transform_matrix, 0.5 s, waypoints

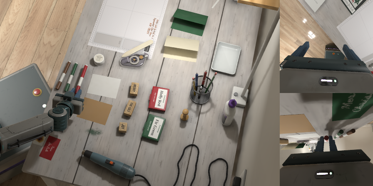R 311 -314 31, 57 59 -58, -72 70 0, 16. L 724 239 197, 0 0 -100, 0 -100 0, 110. Camera 142 -1138 1698, 21 37 -90, 86 -50 -1
right matrix: -0.401 -0.718 0.569 0.311 -0.412 0.696 0.588 -0.314 -0.818 0.002 -0.575 0.031; gripper: 0.016
left matrix: 1.000 0.000 -0.002 0.724 0.000 -1.000 0.002 0.239 -0.002 -0.002 -1.000 0.197; gripper: 0.110

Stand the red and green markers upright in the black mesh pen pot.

right matrix: -0.303 -0.883 0.357 0.441 -0.836 0.426 0.344 -0.343 -0.456 -0.195 -0.868 0.160; gripper: 0.008
left matrix: 1.000 0.000 -0.001 0.724 0.000 -1.000 0.002 0.239 -0.001 -0.002 -1.000 0.197
